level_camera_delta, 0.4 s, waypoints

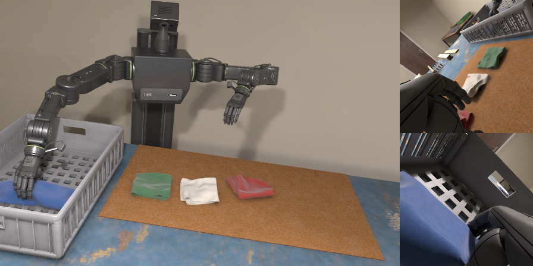R -463 769 1108, 0 99 -11, -3 -11 -99, 57, tips 15 -1 105, 17 69 106, 3 68 106, -11 69 102, -23 64 91. L 185 630 1529, -8 99 -15, 44 17 88, 40, tips 13 -13 104, 18 -66 105, 3 -65 105, -11 -66 102, -23 -68 92. Base. Camera 807, 4 41 91, 99 -10 0

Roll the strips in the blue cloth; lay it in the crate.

R499502500500500500485t499535497i500482497m500489497r501495500l500499500 L500500500t500500500i500500501m500500500r501500499l500500500 B500500500
